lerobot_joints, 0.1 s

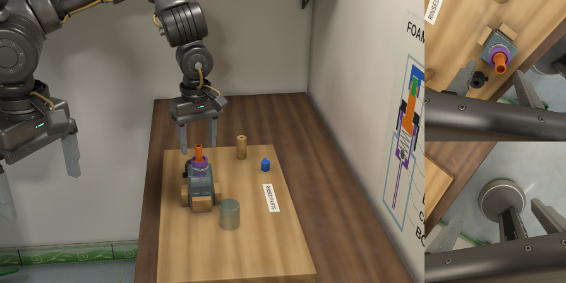R joints 149 25 -122 136 -50 34 -137, 360 -181 343, 0 0 -100, -42 -91 0, 110. L joints 112 33 -121 106 -67 13 103, 518 261 177, 0 0 -100, -84 -54 0, 62. Torso joints 704. Base. Camera 682 -754 738, -11 87 -47, 99 11 -3
{"right_j1.pos": 148.8, "right_j2.pos": 24.7, "right_j3.pos": -122.4, "right_j4.pos": 135.7, "right_j5.pos": -49.6, "right_j6.pos": 34.0, "right_j7.pos": -137.0, "right_grip.pos": 100, "left_j1.pos": 112.3, "left_j2.pos": 33.0, "left_j3.pos": -120.7, "left_j4.pos": 106.2, "left_j5.pos": -67.3, "left_j6.pos": 13.0, "left_j7.pos": 103.2, "left_grip.pos": 56, "t1.pos": 703.7, "forward.pos": 0.0, "left.pos": 0.0, "turn_left.pos": 0.0}

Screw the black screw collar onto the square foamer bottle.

{"right_j1.pos": 148.8, "right_j2.pos": 24.7, "right_j3.pos": -122.4, "right_j4.pos": 135.7, "right_j5.pos": -49.6, "right_j6.pos": 34.0, "right_j7.pos": -137.0, "right_grip.pos": 100, "left_j1.pos": 111.1, "left_j2.pos": 38.7, "left_j3.pos": -122.7, "left_j4.pos": 108.1, "left_j5.pos": -66.7, "left_j6.pos": 9.7, "left_j7.pos": 119.6, "left_grip.pos": 59, "t1.pos": 703.7, "forward.pos": -0.2, "left.pos": 0.0, "turn_left.pos": 0.0}
